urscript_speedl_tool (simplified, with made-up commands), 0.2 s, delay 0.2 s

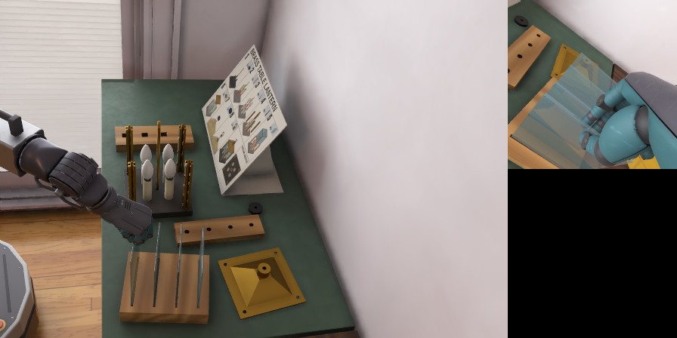R -133 918 733, 0 100 0, 100 0 6, 1, tips 15 41 122, 23 58 122, 6 56 123, -8 29 69, -17 30 60. Base. Camera 1906, 10 67 73, 99 -15 0

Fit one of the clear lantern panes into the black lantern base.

speedl(in_tool([0.165, 0.042, -0.128, 0.00, 0.00, -0.02]), a=5)
rq_move(255)
set_thumb([0.000, 0.000, 0.000])
set_index([0.001, -0.006, 0.001])
set_middle([0.000, 0.000, 0.000])
set_ring([0.000, 0.000, 0.000])
set_little([-0.001, 0.005, -0.007])
set_base([0.000, 0.000, 0.00])
